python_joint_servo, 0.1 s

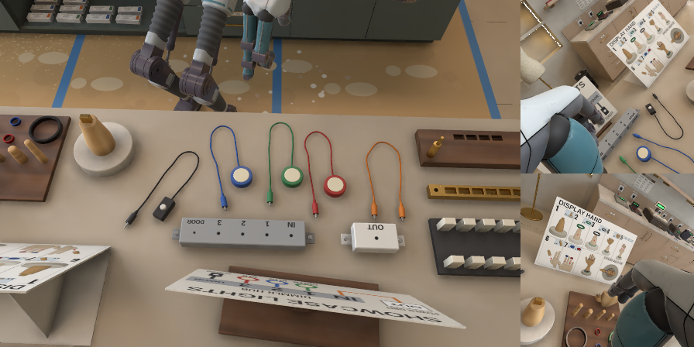R joints 153 26 -81 118 84 -99 91, 597 72 322, 0 0 -100, 100 0 0, 119, tips 21 -14 152, 30 130 154, 6 130 155. L joints -2 80 84 122 92 -98 22, 486 540 316, 0 0 -100, -100 0 0, 101, tips 21 14 152, 25 -129 153, 5 -87 144. Torso joints 270. Camera 975 750 820, -44 -20 -88, -42 91 0
right.servo_j([2.667, 0.448, -1.407, 2.067, 1.459, -1.722, 1.597])
right.gripper.move(0.119)
right.move_thumb(0.021, -0.014, 0.152)
right.move_index(0.030, 0.130, 0.154)
right.move_middle(0.006, 0.130, 0.155)
left.servo_j([-0.043, 1.391, 1.469, 2.122, 1.606, -1.709, 0.376])
left.gripper.move(0.101)
left.move_thumb(0.021, 0.014, 0.152)
left.move_index(0.025, -0.129, 0.153)
left.move_middle(0.005, -0.087, 0.144)
torso.move(0.270)

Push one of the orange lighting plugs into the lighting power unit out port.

left.gripper.move(0.083)
left.move_index(0.022, -0.130, 0.153)
left.move_middle(0.008, -0.054, 0.098)
